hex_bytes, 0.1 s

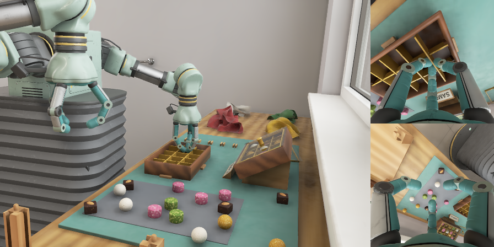R -214 168 653, 0 100 0, 17 0 98, 48, tips 0 -32 132, 28 16 132, -28 16 132. L 17 336 1102, 2 100 3, 31 -4 95, 3, tips 0 12 147, 7 -4 147, -7 -4 147. Base. Camera 384, 1 22 97, 100 -4 0

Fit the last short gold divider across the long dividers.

7F18658FA7FF802724A9E8008008008008008008008008007FF8027EE800800800F318008148018117F18017F17F1801800800800
